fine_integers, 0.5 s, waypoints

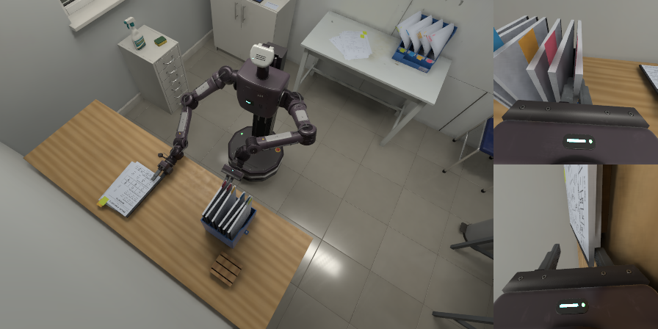R 812 -325 830, 98 -11 -16, -15 1 -99, 61. L 728 114 1025, 93 -4 -37, -6 -100 -3, 9. Base. Camera 1116 398 2256, -41 -18 -89, -46 89 3
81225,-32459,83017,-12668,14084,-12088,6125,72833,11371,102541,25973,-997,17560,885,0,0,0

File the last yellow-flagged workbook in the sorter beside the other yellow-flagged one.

81257,-32436,83028,-12674,14099,-12065,1926,72898,11391,102455,25981,-1000,17554,2384,8,3,-1
